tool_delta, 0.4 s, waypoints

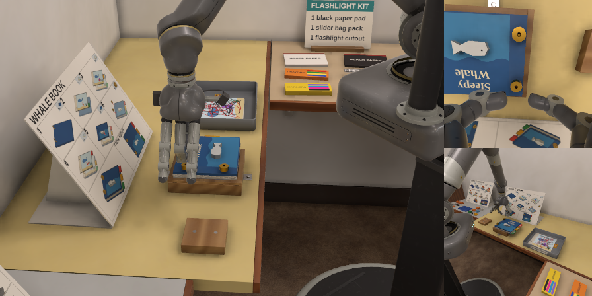R -92 701 1135, 0 100 0, -9 0 -100, 28, tips 0 -27 158, 30 123 159, 0 24 160, -30 124 157. Base. Camera 804, -1 52 85, 100 1 0

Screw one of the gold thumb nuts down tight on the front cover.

R500500500500500501610t500441520i500474517m500558520r500470519 B500500500
